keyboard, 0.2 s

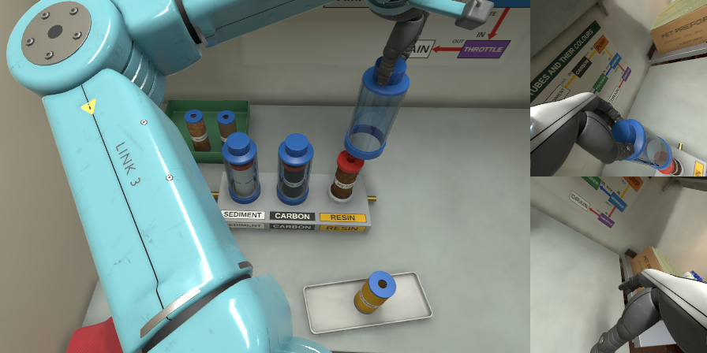R 513 413 137, 0 100 0, 53 0 85, 96, tips 15 -12 123, 21 106 124, 4 106 125. L 178 291 398, 0 100 0, -54 0 -84, 35, tips 15 -22 124, 21 -73 125, 3 -72 125. Base. Camera 671, -2 82 58, 100 2 0

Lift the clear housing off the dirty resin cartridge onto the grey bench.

L> d37 f12 w10 x15
